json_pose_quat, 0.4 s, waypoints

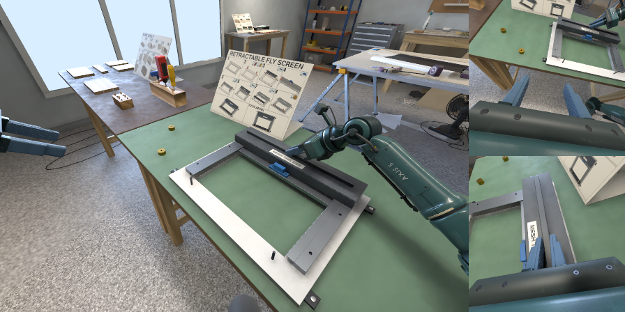R 627 -156 78, 52 53 -67, 71 -70 0, 13. L 431 373 226, 55 -54 -64, -70 -71 0, 64. Base. Head 2 38. Camera 114 4 449, 79 3 -61, 4 -100 0
{"right": {"position": [0.627, -0.156, 0.078], "rotation": [0.155, -0.843, -0.354, -0.375], "gripper": 0.013}, "left": {"position": [0.431, 0.373, 0.226], "rotation": [0.162, 0.837, -0.344, 0.394], "gripper": 0.064}, "base": [0.000, 0.000, 0.000], "head": [0.040, 0.658]}

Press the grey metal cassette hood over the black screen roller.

{"right": {"position": [0.627, -0.156, 0.054], "rotation": [0.154, -0.847, -0.354, -0.366], "gripper": 0.001}, "left": {"position": [0.433, 0.373, 0.225], "rotation": [0.161, 0.839, -0.343, 0.391], "gripper": 0.063}}
